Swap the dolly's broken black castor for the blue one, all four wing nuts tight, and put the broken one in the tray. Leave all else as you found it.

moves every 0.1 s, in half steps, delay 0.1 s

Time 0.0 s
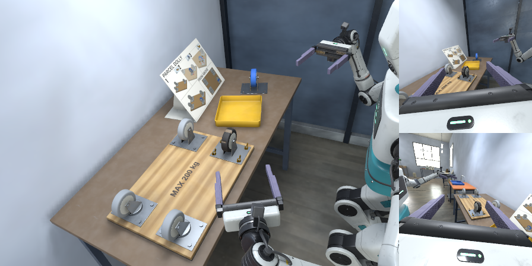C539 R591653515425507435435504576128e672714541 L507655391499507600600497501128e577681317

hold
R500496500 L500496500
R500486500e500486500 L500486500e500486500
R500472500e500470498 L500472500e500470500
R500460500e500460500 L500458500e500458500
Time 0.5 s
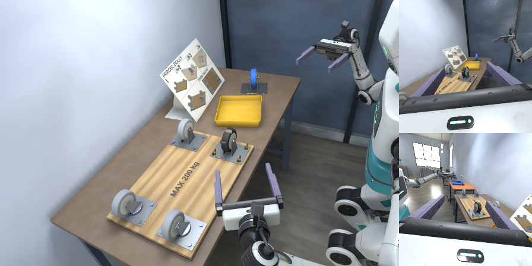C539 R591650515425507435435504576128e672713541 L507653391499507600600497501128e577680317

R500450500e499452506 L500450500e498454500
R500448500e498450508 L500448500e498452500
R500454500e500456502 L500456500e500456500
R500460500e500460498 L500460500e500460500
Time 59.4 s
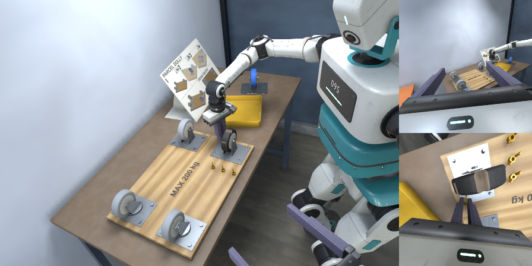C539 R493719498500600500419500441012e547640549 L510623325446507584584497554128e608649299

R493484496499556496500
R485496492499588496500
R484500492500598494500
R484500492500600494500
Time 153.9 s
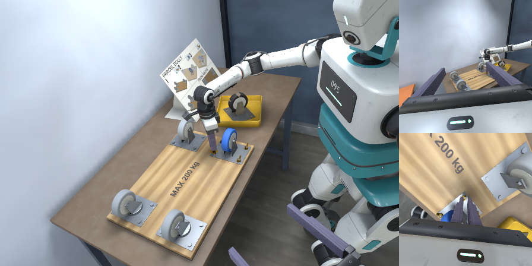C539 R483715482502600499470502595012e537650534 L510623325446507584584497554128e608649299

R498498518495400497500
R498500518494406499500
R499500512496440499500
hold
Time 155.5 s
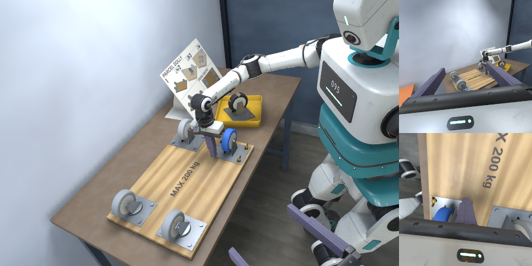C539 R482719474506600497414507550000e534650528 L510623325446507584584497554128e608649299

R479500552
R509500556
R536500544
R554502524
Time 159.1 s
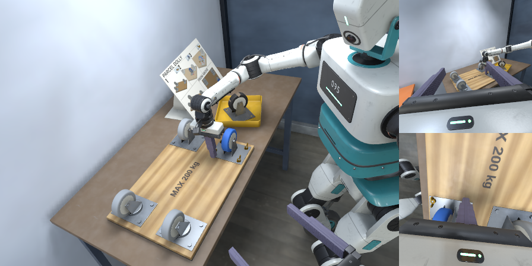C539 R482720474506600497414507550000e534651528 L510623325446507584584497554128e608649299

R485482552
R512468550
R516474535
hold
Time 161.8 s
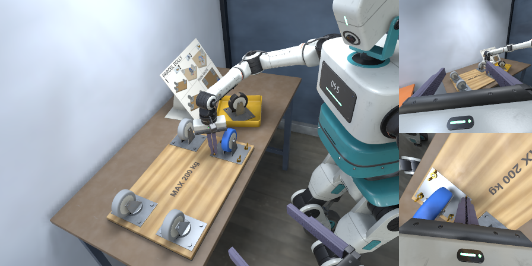C539 R484720480500600500400500505002e536649533 L510623325446507584584497554128e608649299

R500500500500588500500
R500500500500570500500
R500500500500548500500
R500500500500526500500
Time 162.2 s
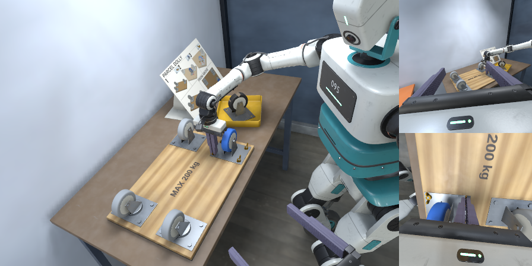C539 R484720480500600500418500558004e537651533 L510623325446507584584497554128e608649299

hold
hold
R500500500500506500531
hold
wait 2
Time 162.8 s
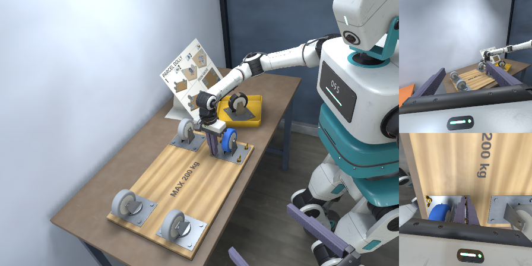C539 R484720480500600500421500562005e537651533 L510623325446507584584497554128e608649299

hold
hold
R500496500
R500470498
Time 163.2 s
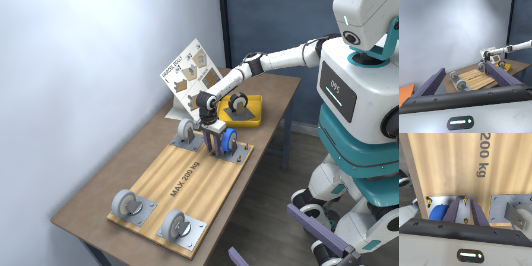C539 R484720480500600500423500564036e537651533 L510623325446507584584497554128e608649299

R495438495
R482412481
R470400465500500502500
R457398458497500514500
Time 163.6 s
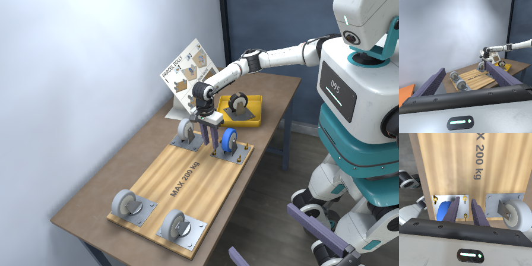C539 R481705477499600500423500564036e535646532 L510623325446507584584497554128e608649299

R449400458495500530500
R444410461492500541500
R445422463488500547500
R454438472489500543500
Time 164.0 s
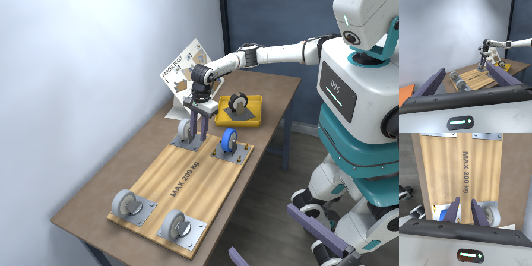C539 R470685468476597495425484564036e531638528 L510623325446507584584497554128e608649299

R464454479491500535500
R473468485494500525500
R482478491496500517500
R491488496
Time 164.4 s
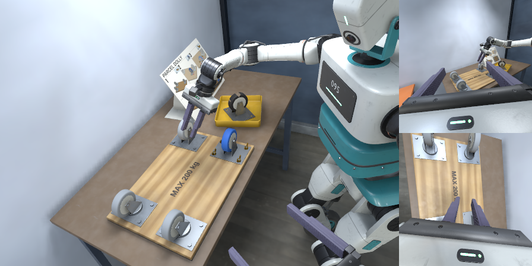C539 R462675464453588490431471566036e532637531 L510623325446507584584497554128e608649299

hold
hold
hold
hold
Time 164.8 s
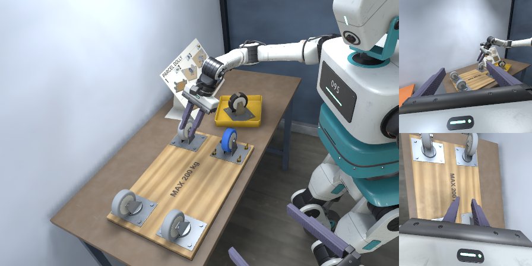C539 R462674464451587490431469566036e532637532 L510623325446507584584497554128e608649299

hold
hold
hold
hold
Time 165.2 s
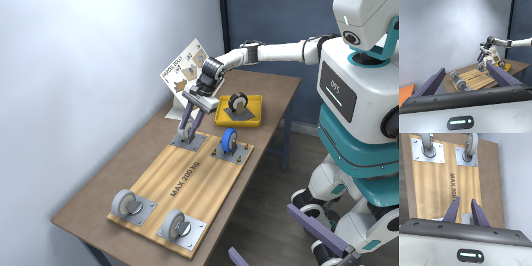C539 R462674464452587490431469566036e532637532 L510623325446507584584497554128e608649299

done
